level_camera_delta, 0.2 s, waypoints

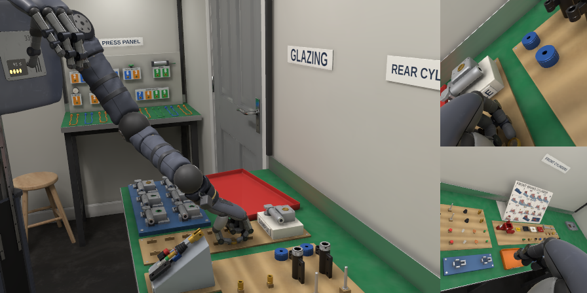R -280 55 758, 0 100 0, 90 0 -44, 96, tips 15 -12 123, 21 106 124, 4 106 125, -13 107 122, -28 104 102. L 17 565 1045, 2 100 1, -96 3 -27, 5, tips 18 -32 106, 19 -60 108, 6 -44 69, -9 -40 61, -21 -39 55. Base. Camera 566, -1 27 96, 100 3 0

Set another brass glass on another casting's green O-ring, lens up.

R500500500 L496482503499500501497t500499499i500504497m500500499r500499500l500500499 B500500500
